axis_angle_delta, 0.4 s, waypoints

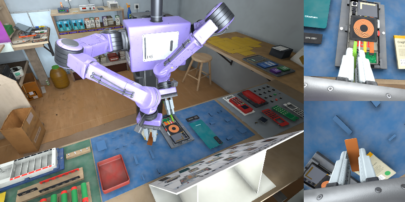R 510 -165 48, 6 4 -100, -50 -87 -7, 21. L 388 -27 50, 65 2 -76, 4 -100 1, 10. Base. Camera 954 -294 618, -75 22 -62, 28 96 0

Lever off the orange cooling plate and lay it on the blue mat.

right position: 3.4 -4.8 -0.2; rotation: 0.02 -0.08 1.00 21.1; gripper: 1.7
left position: 0.0 0.0 0.0; gripper: 0.0
base: 0.0 0.0 0.1
